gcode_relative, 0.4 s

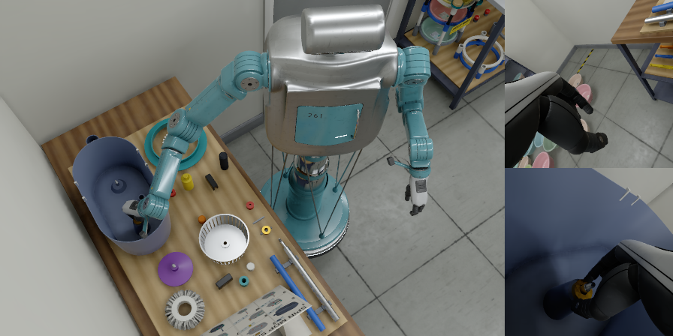R 297 -651 100, 1 -1 -100, -52 -86 1, 18, tips 15 24 124, 15 68 126, 6 45 63. L 319 280 188, 0 0 -100, -99 -13 0, 22, tips 15 -21 124, 15 -72 125, 6 -43 74. Base. Camera 979 -244 1775, -46 0 -89, 3 100 -2

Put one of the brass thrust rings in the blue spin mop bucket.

T1 G91 G1 X0.0 Y0.0 Z0.0 A0.0 B0.0 C0.0 S26.4
T1 M100 (thumb) -0.2 -5.9 0.2
T1 M100 (index) -0.1 8.2 0.1
T1 M100 (middle) 0.0 -0.6 4.0
